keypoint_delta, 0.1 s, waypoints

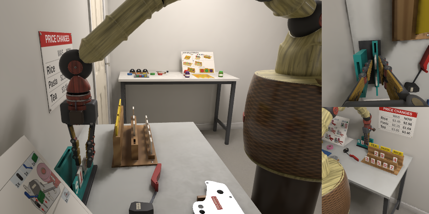R -224 352 597, -1 100 0, 99 1 10, 21. Base. Camera 430, 1 30 95, 100 -2 0

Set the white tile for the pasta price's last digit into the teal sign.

R512424526502500500502500500 B500500500
